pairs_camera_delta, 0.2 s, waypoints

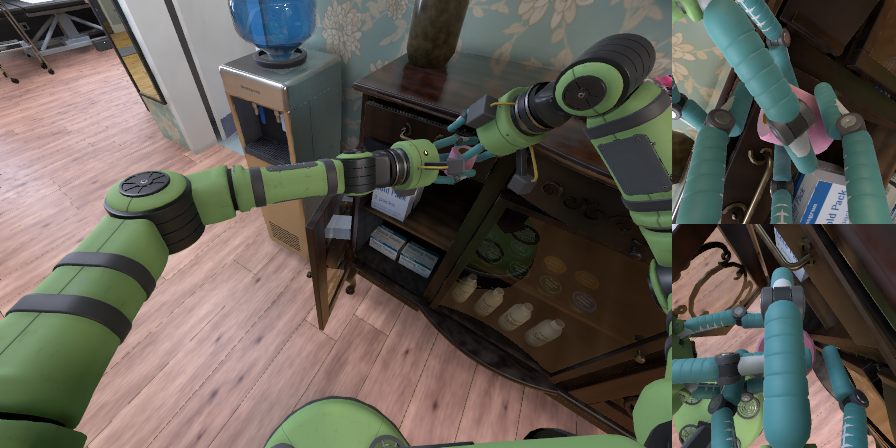R 237 -141 509, -22 8 97, 68 -70 21, 79. L 243 -128 505, 92 -20 33, 27 95 -16, 54. Camera 1303, 0 -66 -76

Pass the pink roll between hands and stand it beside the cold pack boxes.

R: position x=+0 y=+0 z=+0 grip=-10 | L: position x=+0 y=+0 z=+0 grip=-4
